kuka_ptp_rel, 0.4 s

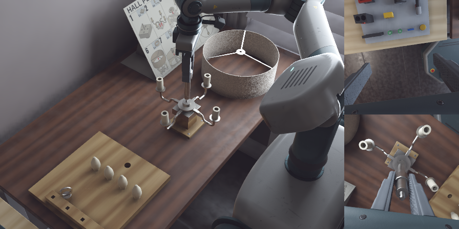R joints 99 57 -87 112 -81 98 -147, 542 -326 226, 0 0 -100, -39 92 0, 27. L joints 8 116 8 117 121 -92 28, 387 488 358, 0 0 -100, 0 -100 0, 128. Torso joints 638. Base. Camera -60 542 1127, 42 -56 -71, -79 -61 0

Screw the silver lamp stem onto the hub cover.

R: PTP_REL {A1 0.39, A2 -0.03, A3 -1.42, A4 -0.07, A5 -0.04, A6 -0.80, A7 6.74}
R: GRIP(0.4)
